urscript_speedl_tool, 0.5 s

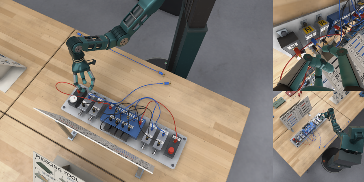R -238 1116 563, 22 64 -73, 27 -76 -59, 30, tips 0 30 107, 18 10 152, -17 10 152. Base. Camera 1233, 2 90 44, 100 -2 0

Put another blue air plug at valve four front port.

speedl(in_tool([-0.001, 0.014, -0.013, 0.00, 0.00, 0.00]), a=5)
rq_move(204)
set_thumb([0.000, 0.000, 0.000])
set_index([0.000, 0.000, 0.000])
set_middle([0.000, 0.000, 0.000])
set_base([0.000, 0.000, 0.000])
